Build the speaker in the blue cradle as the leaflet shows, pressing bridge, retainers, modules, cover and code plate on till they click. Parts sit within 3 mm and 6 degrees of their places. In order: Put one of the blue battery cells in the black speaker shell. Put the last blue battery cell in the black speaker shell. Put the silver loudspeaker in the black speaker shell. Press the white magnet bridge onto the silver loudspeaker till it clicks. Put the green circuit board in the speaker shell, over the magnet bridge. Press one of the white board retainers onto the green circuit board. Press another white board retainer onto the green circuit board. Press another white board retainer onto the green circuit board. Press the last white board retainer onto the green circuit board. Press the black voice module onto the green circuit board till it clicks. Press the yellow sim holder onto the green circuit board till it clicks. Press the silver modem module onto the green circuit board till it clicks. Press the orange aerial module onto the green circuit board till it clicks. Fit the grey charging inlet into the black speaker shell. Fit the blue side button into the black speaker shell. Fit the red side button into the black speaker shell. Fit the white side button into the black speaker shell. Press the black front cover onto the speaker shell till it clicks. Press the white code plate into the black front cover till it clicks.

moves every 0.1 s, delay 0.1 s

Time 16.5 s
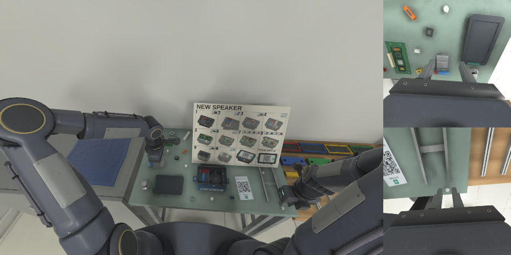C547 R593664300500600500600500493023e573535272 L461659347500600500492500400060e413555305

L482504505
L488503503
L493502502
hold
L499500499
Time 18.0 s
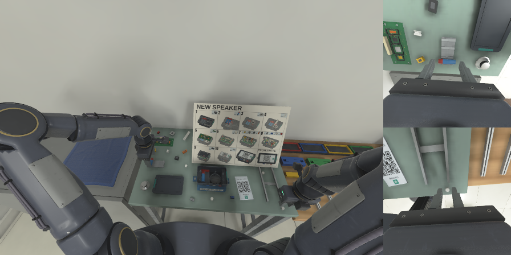C547 R593664300500600500600500493023e573535272 L451662350500600500491500400060e409556304

hold
hold
L498502499501499500500
L497506499
L496509499500499500500
L496511499
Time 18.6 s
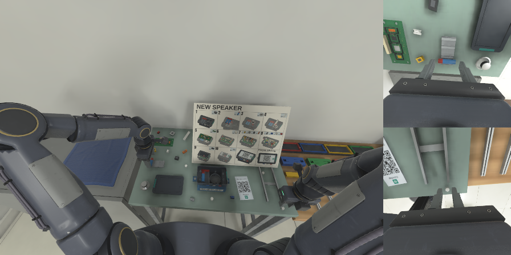C547 R593664300500600500600500493023e573535272 L451663350500600500492500400060e409557304

L498509499
L500506499
L500503499
hold
hold
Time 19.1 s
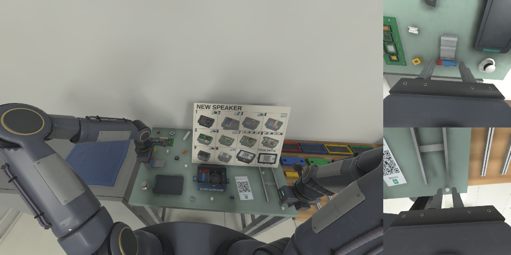C547 R593664300500600500600500493023e573535272 L450667350500600500493500400060e408559306

L500499499500500500478
hold
L500499500
hold
hold
hold
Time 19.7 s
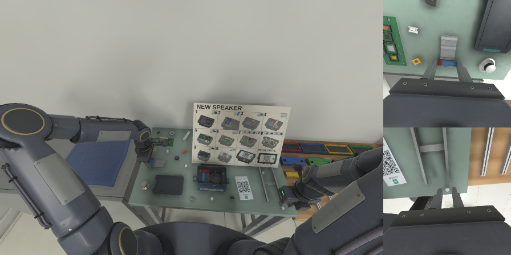C547 R593664300500600500600500493023e573535272 L450667350500600500493500400048e408559306

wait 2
L500492499
L503484498
L516477494
L532473489
L548477484
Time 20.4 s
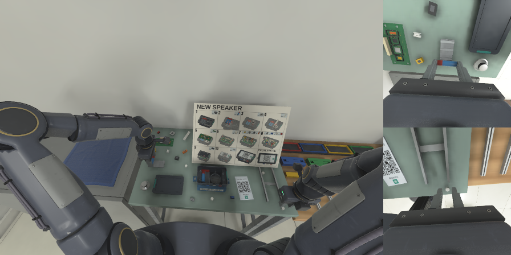C547 R593664300500600500600500493023e573535272 L455660349500600500493500400048e410555304

L559483481e524496513
L564488480e528500519
L565490479e534501521
L564492479e538502521
L564494480e542504521
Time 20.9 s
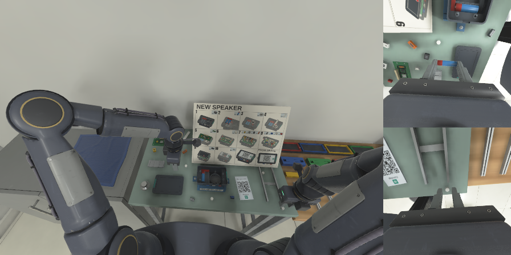C547 R593664300500600500600500493023e573535272 L487652339499600500493500400048e424553310

L557496482e541505518
L549498484e537506514
L537500487e530506510
L526502491e522505507
L517504494e515504506
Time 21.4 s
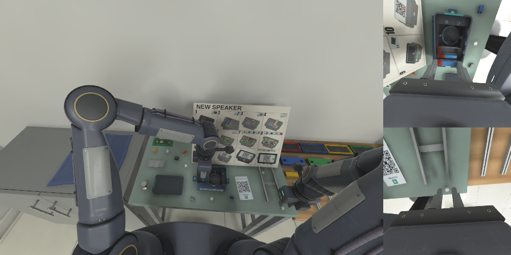C547 R592664300500600500600500493023e573535272 L513651330499600500493500400048e444555318

L509504497e509504504
L503503498
L500502499
hold
L498500499500499500500
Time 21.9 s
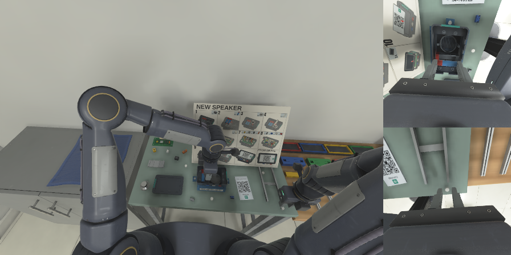C547 R592664300500600500600500493023e573535272 L517653329500600500493500400048e449557320

hold
L499500499
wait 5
R498499499
hold
hold
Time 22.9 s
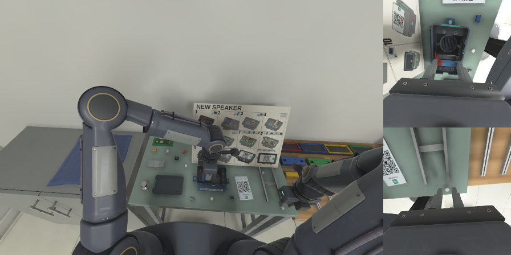C547 R592664300500600500600500493023e573535272 L517653329500600500494500400048e449557320

hold
L499503499
L499508499
L499512499
L500514499
L499511499
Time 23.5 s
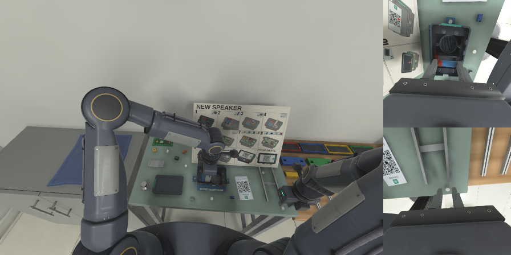C547 R592664300500600500600500493023e573534272 L517657329500600500494500400048e450558321

L499508499
hold
hold
hold
hold
L499499499500500500510
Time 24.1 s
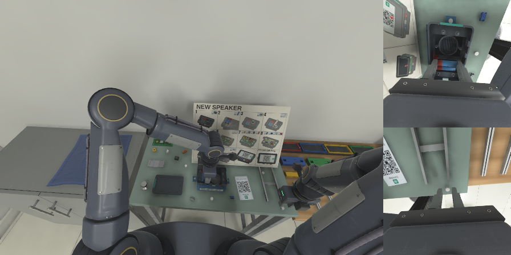C547 R592664300500600500600500493023e573534272 L517661329500600500494500400048e451559323

L499500499500500500505
hold
hold
L500499499
hold
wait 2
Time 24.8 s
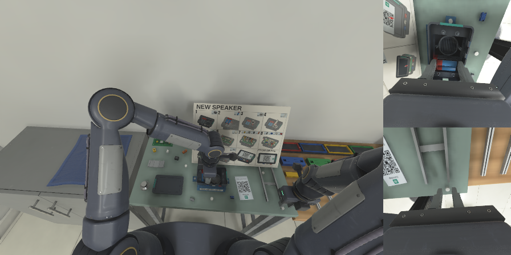C547 R592664300500600500600500493023e573534272 L517661329500600500494500400053e452559323

L499497499
L499494499501500500467
hold
hold
hold
hold
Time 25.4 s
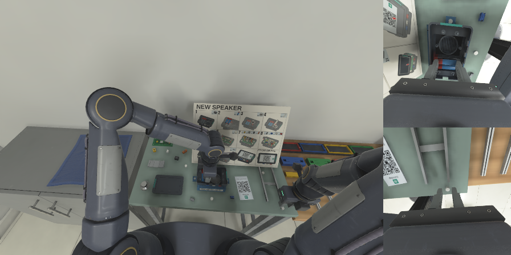C547 R592664300500600500600500493023e573534272 L517659329500600501494501400036e451558322

hold
hold
L499501500
L499504500
L499508499
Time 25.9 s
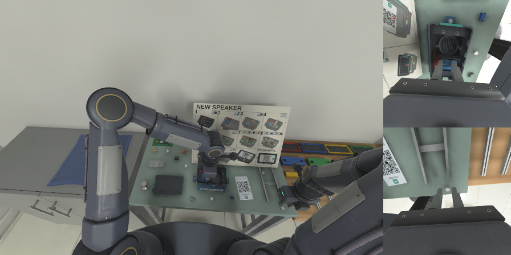C547 R592664300500600500600500493023e573534272 L517660329500600501494500400020e451559322

L499510499
L499512499
L499513499
L499514499
hold
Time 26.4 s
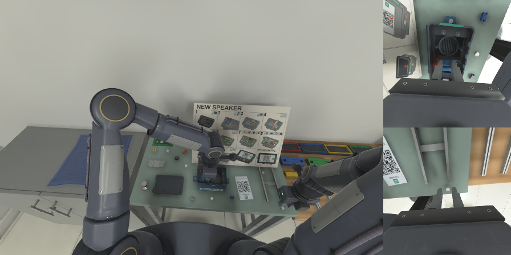C547 R592664300500600500600500493023e573535273 L517661330500600500493500400020e453560323

L498514499500500500500
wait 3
R500499501
R501499501
hold
hold
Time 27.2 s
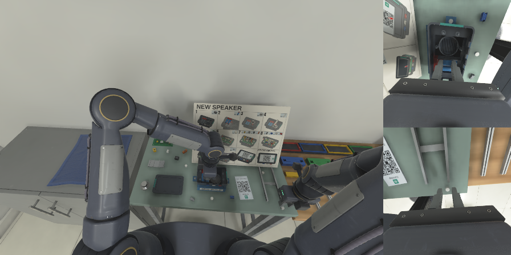C547 R592664300500600500600500493023e573535273 L517661330500600500493500400020e452560323

hold
L499507499
L498499499
L493488498500498500500
L486478498500494500515e482487489
L469481496501483500500e471483483
L452491495501472499500e464479476
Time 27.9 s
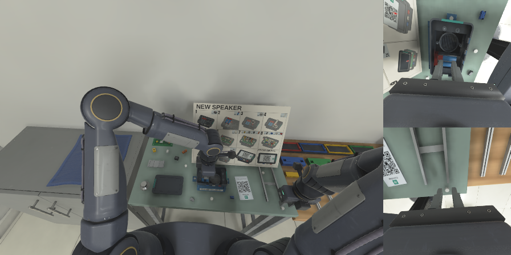C547 R592664300500600500600500493023e573534272 L514656329499600500498500400020e448556320

L443498495500462499500
L441501496499456500500
L443503495499454500500
L445504495500453500500
L443505495500453501500
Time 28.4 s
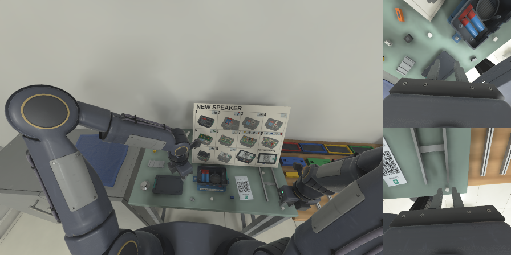C547 R592664300500600500600500493023e573535272 L486655327500600500563500422035e430546304

L443506495500456501500
L446508496500463500500
L453508496500472500500
L463507497500484500500
L473506497500493501500
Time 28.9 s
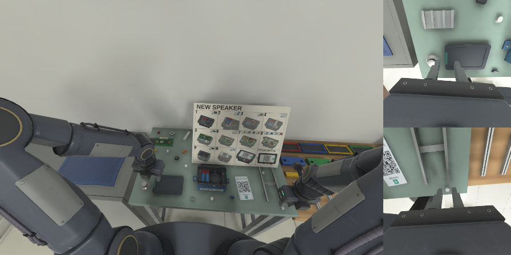C547 R593664300500600500600500493023e573535273 L457659325500600500599500486035e421540289

L482505498500497501500
L489503499
L493501499
L496500499
hold
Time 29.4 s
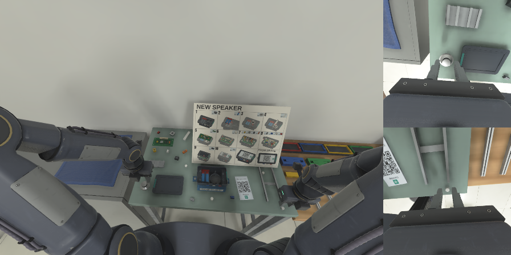C547 R593664300500600500600500493023e573535273 L447661325500600500600500494035e419540286

hold
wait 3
R500500498
hold
hold
hold
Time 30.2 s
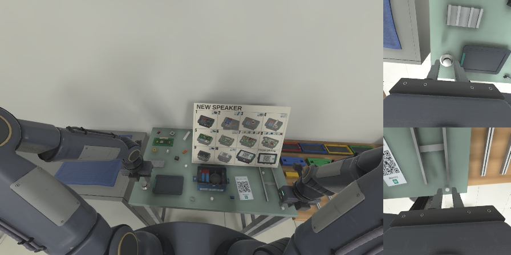C547 R593664300500600500600500493023e573535273 L447661325500600500600500494035e419540286

L500503497
L500506494
L500511494
L500514495
L500511497
L500507499
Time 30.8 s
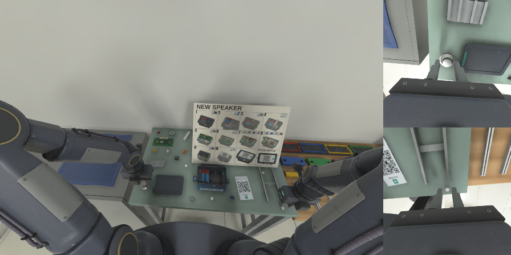C547 R593664300500600500600500493023e573535273 L447666323500600500600500494035e419542290

L499503499
hold
hold
L500499499500501500478
hold
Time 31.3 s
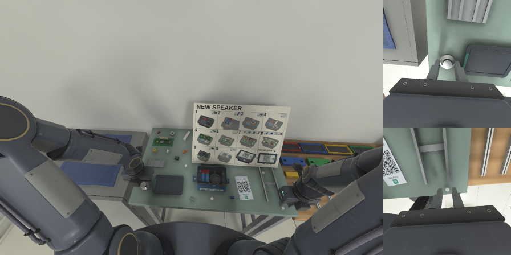C547 R593664300500600500600500493023e573535273 L447668323500600500600500494035e419543292

L500500500
hold
hold
hold
hold
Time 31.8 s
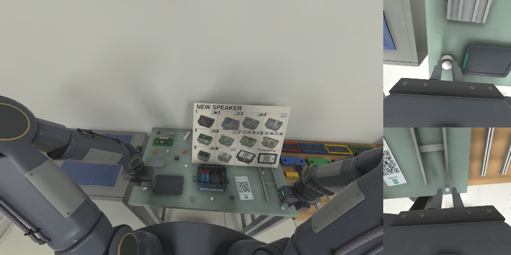C547 R593664300500600500600500493023e573535273 L447668323500600500600500493022e419543292

hold
L500493499
L503485499
L514477500
L529473501e504493488
L546476503
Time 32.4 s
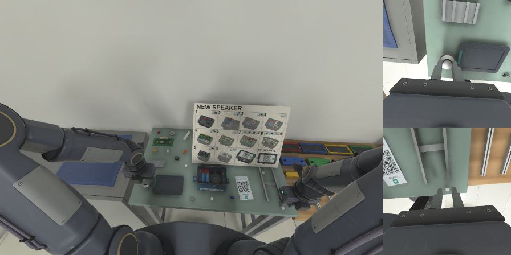C547 R593664300500600500600500493023e573535273 L451661323500600500600500493022e420540287

L559482504
L564487504
L565489504
L564491504
L565492504
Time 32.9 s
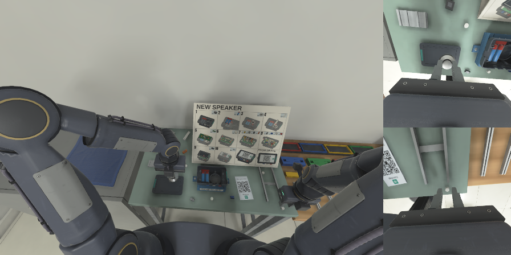C547 R593664300500600500600500493023e573535272 L483652325499600500600501493022e431541296

L564494504
L563495503e540513524
L556497503
L545499503
L533501502
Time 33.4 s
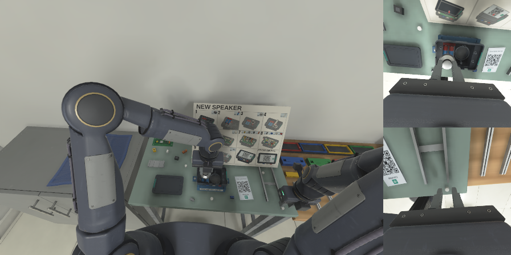C547 R592664300500600500600500493023e573534272 L516650327499600500600501493022e452546309

L524502501
L514503501
L508504500
L503503500
L500502499
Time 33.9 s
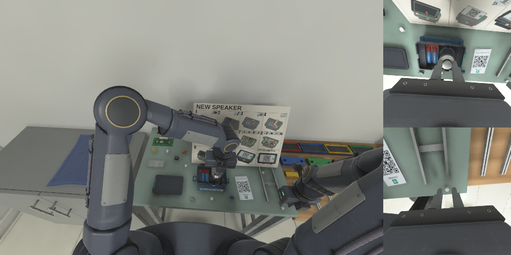C547 R592664300500600500600500493023e573534272 L527652328499600500600501493022e463550313

hold
hold
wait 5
R498499499 L498499499
hold
hold
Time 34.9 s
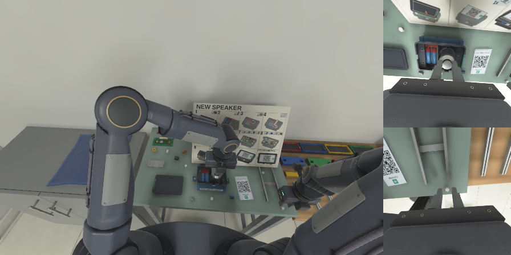C547 R592664300500600500600500493023e573534272 L526652328500600500600500493022e463550313

hold
L499503500
L499506500
L499510499
L500513499
L499515499
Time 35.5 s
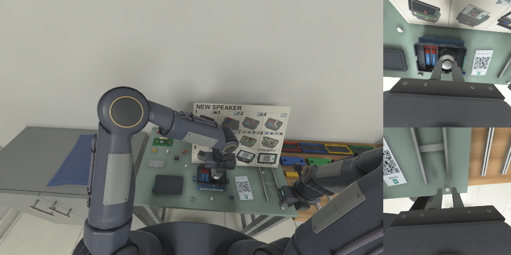C547 R592664300500600500600500493023e573534272 L526655328500600500600500493022e464551314

L499515499
L499514499
L500514499
L499510500
L499505499
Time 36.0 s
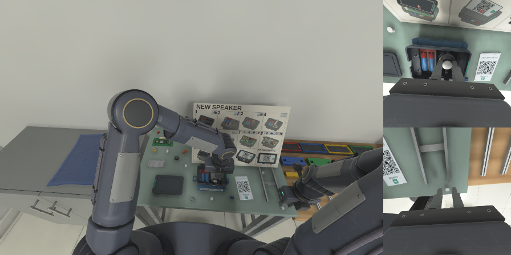C547 R592664300500600500600500493023e573534272 L526663328500600500600500493022e467555316

L499502499
hold
hold
L499500499501499500510
L499500499501499500506
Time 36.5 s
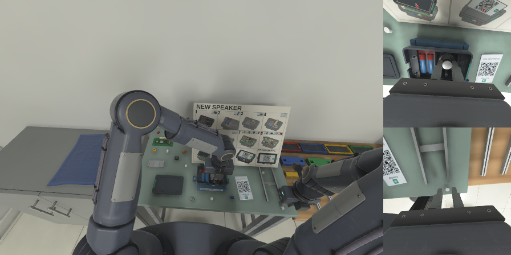C547 R592664300500600500600500493023e573534272 L526665328500600500600500493022e468555317

L499500499500500500500
hold
hold
hold
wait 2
L499492499e494499501
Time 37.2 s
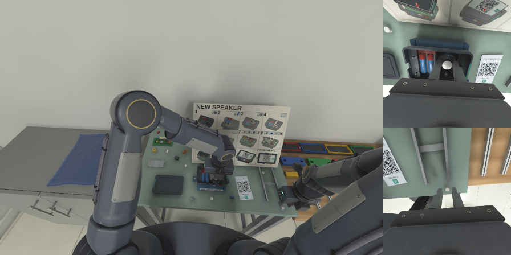C547 R592664300500600500600500493023e573534272 L526665328500600500600500493028e468555316

L498484499
L492478500500501500500
L484476501501503499497
L466483506505509497500
L449492512508516496500
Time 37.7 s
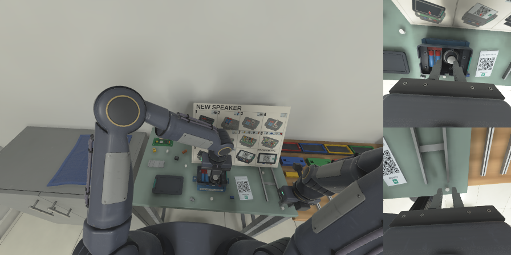C547 R592664300500600500600500493023e573534272 L521655329501600502599499489028e461551314

L440498521510521496500
L439501530512524497500
L445504541512522497500
L454505550512517497500
L469507558512509496500e475514510
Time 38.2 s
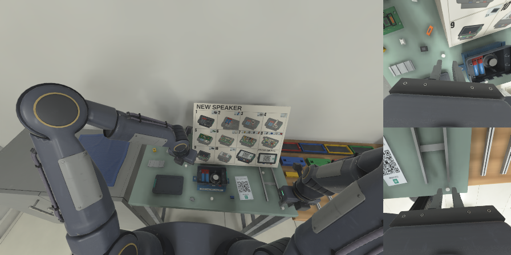C547 R592664300500600500600500493023e573534272 L492656346513597519588498452025e436546306

L480509564511503495500
L493510561510501495500
L501509555510500495500
L506507540507499496500
L506505529
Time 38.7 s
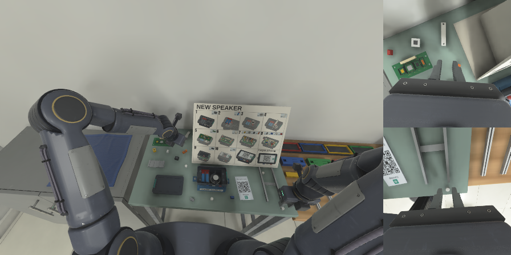C547 R592664300500600500600500493023e573535272 L485661377522591536585500447025e428555315

L506503519
L504502512
L503501506
L502501503
hold
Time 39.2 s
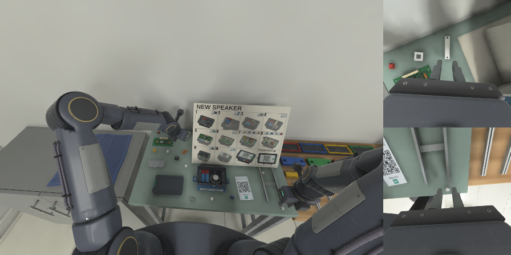C547 R592664300500600500600500493023e573535272 L487663385523590537585500448025e430561321

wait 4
L500499499
hold
hold
L501502501500501500500
L502505502500502500500
L503507504500503500500
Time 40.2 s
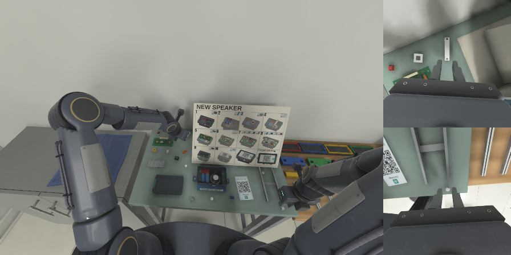C547 R592664300500600500600500493023e573535272 L488664386523590537585500447025e430562321

L503508505500503500500
L503509506500503500500
L504509505500503500500
L503507504500503500500
L502506503
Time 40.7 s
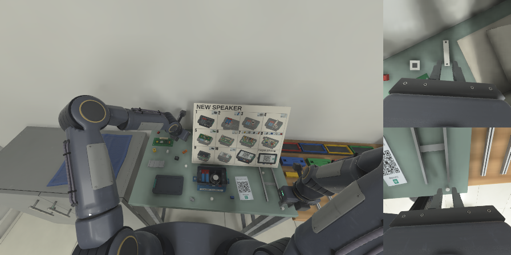C547 R592664300500600500600500493023e573535272 L490669389525590535582500442025e430567325

L501503502
hold
hold
L499499499501500500481
hold
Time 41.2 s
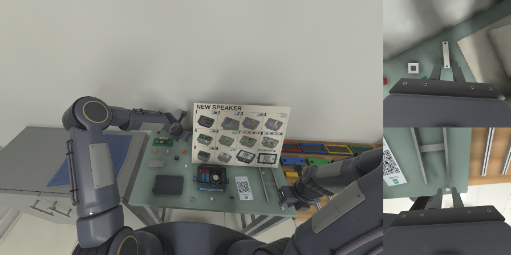C547 R592664300500600500600500493023e573535272 L490670390526590535581500441025e431569327

L500499499
hold
hold
hold
hold
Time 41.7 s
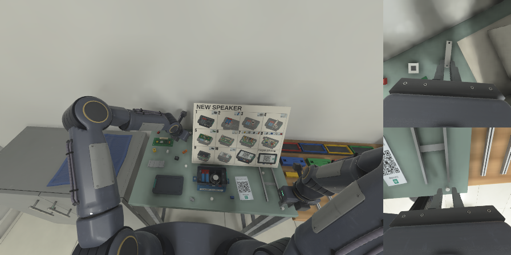C547 R592664300500600500600500493023e573535272 L490670390525590536581500441012e431569326

hold
L498498496500497500500
L496497493500492500500e506491495
L494496490500487500500
L492497487500484500500
L491498485500482500500
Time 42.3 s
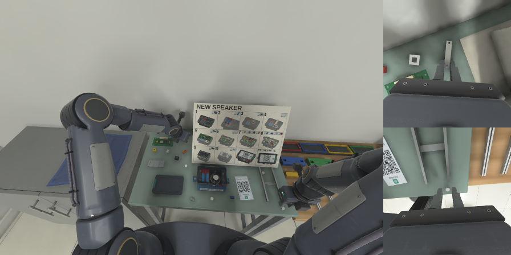C547 R592664299500600500600500493023e573534272 L489669387520590539589500454012e434564324

L491499484500480500500
L491500484500480500500
L491501486500482500500
L493502489500486500500
L495502492500490500512
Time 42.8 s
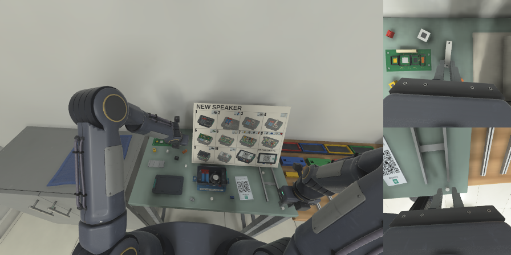C547 R592664300500600500600500493023e573534272 L484669380506590544599500486012e449554318

L497502495500494500500
hold
hold
hold
hold
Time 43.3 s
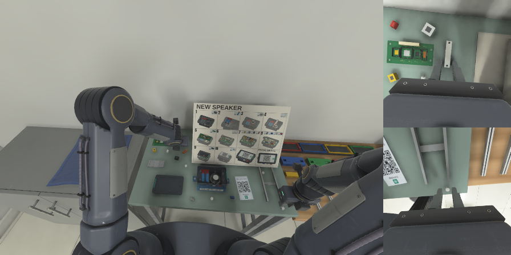C547 R592664300500600500600500493023e573534272 L483670378503590544600500493024e453553317

L499498499
L499494499
L499491499499500500500
L500492502495500501500
L500494506491500501500
L500496508486500501500
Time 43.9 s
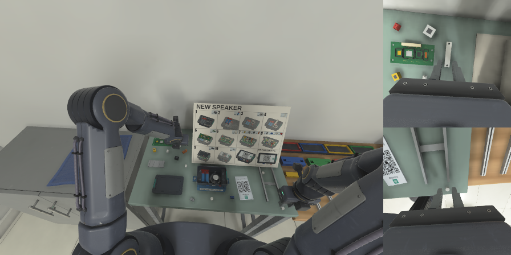C547 R592664300500600500600500493023e573534272 L483667379502591541600501493024e449553317

L500495509483500501500
L500494510482500501500
L501494510482500501500
L501495507485500500500
L500496505488500500500
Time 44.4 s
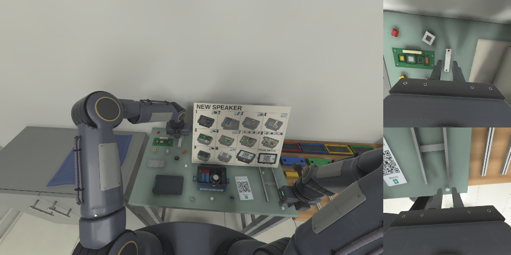C547 R592664300500600500600500493023e573534272 L483664384500599512600500493024e441564326

L499498503493500501500
hold
hold
hold
L499502497
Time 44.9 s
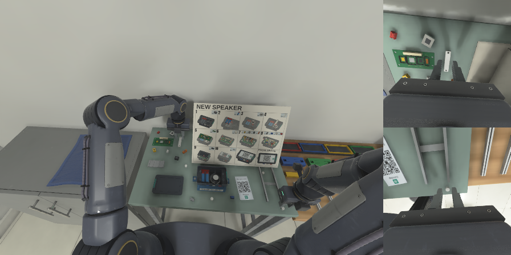C547 R592664299500600500600500493023e573534272 L484664386500600500600500493024e442570329

L500506495500501500500
L500512495
L499515496
L499512498
L500508498
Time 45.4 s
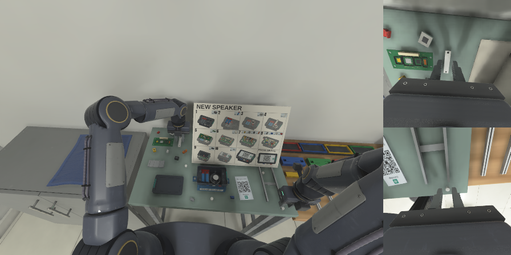C547 R592664299500600500600500493023e573534272 L484668384500600500600500492024e442571330

hold
L500500499
hold
L500499499500501499482
hold
